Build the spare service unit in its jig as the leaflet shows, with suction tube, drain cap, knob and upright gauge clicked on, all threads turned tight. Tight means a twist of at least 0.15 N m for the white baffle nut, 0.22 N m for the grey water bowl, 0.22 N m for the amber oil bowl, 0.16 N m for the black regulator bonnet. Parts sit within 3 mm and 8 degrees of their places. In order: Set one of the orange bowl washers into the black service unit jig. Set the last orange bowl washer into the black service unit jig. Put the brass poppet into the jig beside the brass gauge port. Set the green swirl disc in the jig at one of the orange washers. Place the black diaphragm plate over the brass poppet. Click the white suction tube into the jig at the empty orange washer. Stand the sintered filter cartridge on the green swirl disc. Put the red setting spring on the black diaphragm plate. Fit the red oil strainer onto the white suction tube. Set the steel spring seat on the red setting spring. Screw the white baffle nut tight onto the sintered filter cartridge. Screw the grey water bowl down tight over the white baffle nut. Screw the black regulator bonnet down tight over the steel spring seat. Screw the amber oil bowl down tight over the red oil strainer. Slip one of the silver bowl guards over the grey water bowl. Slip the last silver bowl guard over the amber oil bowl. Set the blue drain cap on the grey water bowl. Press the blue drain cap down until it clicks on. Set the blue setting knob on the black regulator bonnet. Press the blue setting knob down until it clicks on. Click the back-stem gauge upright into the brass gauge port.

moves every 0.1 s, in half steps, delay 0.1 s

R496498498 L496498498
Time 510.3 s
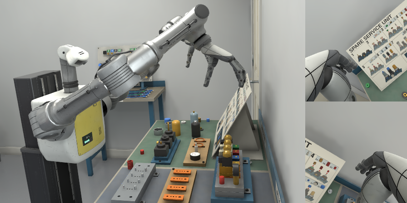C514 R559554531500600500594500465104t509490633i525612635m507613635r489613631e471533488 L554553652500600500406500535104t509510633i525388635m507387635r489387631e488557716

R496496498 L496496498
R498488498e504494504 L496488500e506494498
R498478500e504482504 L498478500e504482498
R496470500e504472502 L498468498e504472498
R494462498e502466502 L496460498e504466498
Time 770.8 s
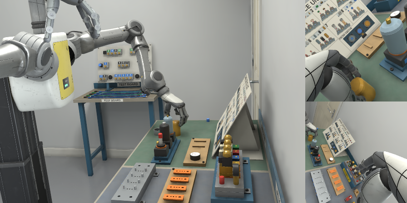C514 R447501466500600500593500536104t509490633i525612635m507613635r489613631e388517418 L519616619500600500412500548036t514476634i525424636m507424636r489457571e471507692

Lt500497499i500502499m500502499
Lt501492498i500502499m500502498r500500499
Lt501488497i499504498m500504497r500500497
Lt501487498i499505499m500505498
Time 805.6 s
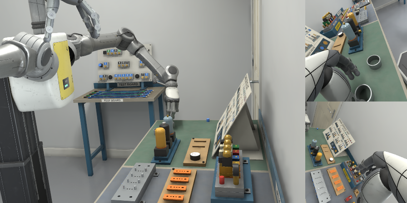C514 R447501466500600500593500536104t509490633i525612635m507613635r489613631e388517418 L512618649486599497481501598054t513484634i525414636m507414635r489457571e457517707

L499512502
hold
L496498499501500498500
hold
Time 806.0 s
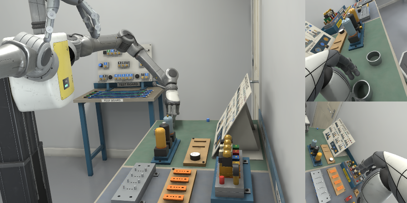C514 R447501466500600500593500536104t509490633i525612635m507613635r489613631e388517418 L512619649486599497481500598054t513484634i525414636m507414635r489457571e457518707

hold
L500512500
L499526497
L499530497
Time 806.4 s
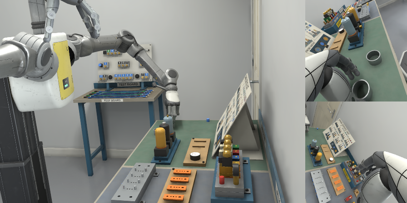C514 R447501466500600500593500536104t509490633i525612635m507613635r489613631e388517418 L512622649486599497480500598054t513484634i525414636m507414635r489457571e457520706

L497522501
L497512501
hold
hold
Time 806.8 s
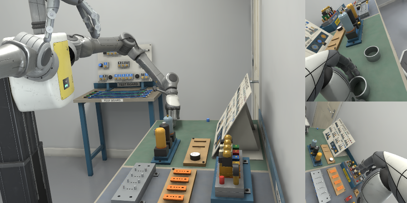C514 R447501466500600500593500536104t509490633i525612635m507613635r489613631e388517418 L512625649487599497481500598054t513484634i525414636m507414635r489457571e458522706

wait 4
L498498499
hold
hold
hold
Lt501497500i500504500m500503500
Lt501495500i500505500m500505500
Li500505500
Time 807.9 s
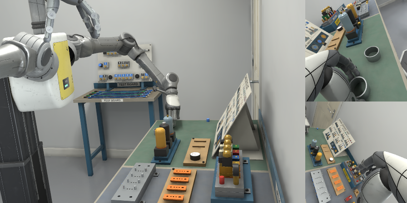C514 R447501466500600500593500536104t509490633i525612635m507613635r489613631e388517418 L512625649487599497481500598049t513482634i525417636m507417635r489457571e458522705

Lt501496500i500506499m500504500
Lt501497500i500506499m500504500
Lt500501500i500501500m500504500
Li500499500m500504500
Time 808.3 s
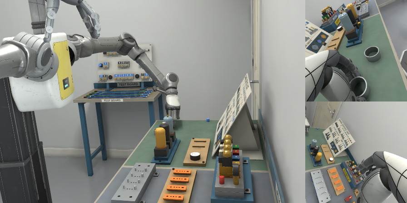C514 R447501466500600500593500536104t509490633i525612635m507613635r489613631e388517418 L512625649487599497481500598043t513480634i526421635m507421635r489457571e458522705

Lt500496500i500501500m501500500
Lt501491499i500503499m500501499r500499498
Lt501486498i499505499m500503499r500500497
L498486499t501489498m499505498r500500497
